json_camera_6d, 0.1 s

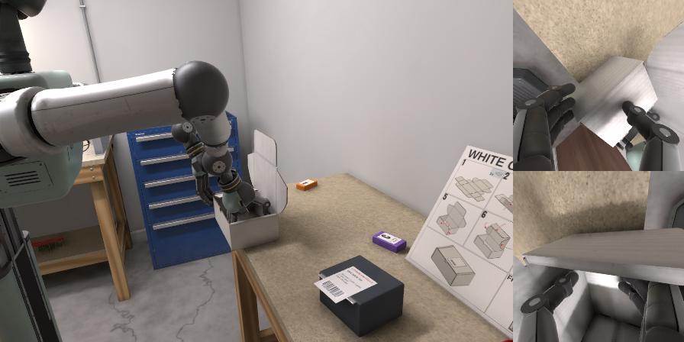R -4 154 1008, 41 77 49, -86 50 -7, 59, tips 0 -40 145, 23 36 145, 0 38 146, -23 38 147. L -106 72 1119, 52 85 8, 78 -44 -44, 70, tips 0 45 145, 23 -43 147, 0 -43 146, -23 -44 147. Base. Camera 1367, -7 -94 -33
{"right": {"position": [-0.004, 0.154, 1.008], "rotation": [0.305, 0.393, -0.867, -0.860, 0.505, -0.074], "gripper": 0.059, "thumb": [0.000, -0.040, 0.145], "index": [0.023, 0.036, 0.145], "middle": [0.000, 0.038, 0.146], "ring": [-0.023, 0.038, 0.147]}, "left": {"position": [-0.106, 0.072, 1.119], "rotation": [0.340, -0.290, 0.895, 0.782, -0.442, -0.440], "gripper": 0.070, "thumb": [0.000, 0.045, 0.145], "index": [0.023, -0.043, 0.147], "middle": [0.000, -0.043, 0.146], "ring": [-0.023, -0.044, 0.147]}, "base": [0.000, 0.000, 0.000]}

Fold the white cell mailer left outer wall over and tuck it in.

{"right": {"position": [-0.002, 0.170, 1.013], "rotation": [0.310, 0.413, -0.856, -0.854, 0.518, -0.059], "gripper": 0.062, "thumb": [0.000, -0.040, 0.145], "index": [0.023, 0.065, 0.146], "middle": [0.000, 0.039, 0.147], "ring": [-0.023, 0.038, 0.147]}, "left": {"position": [-0.102, 0.077, 1.117], "rotation": [0.344, -0.331, 0.879, 0.821, -0.348, -0.452], "gripper": 0.071, "thumb": [0.000, 0.045, 0.145], "index": [0.023, -0.043, 0.147], "middle": [0.000, -0.043, 0.146], "ring": [-0.023, -0.042, 0.147]}, "base": [0.000, 0.000, 0.000]}
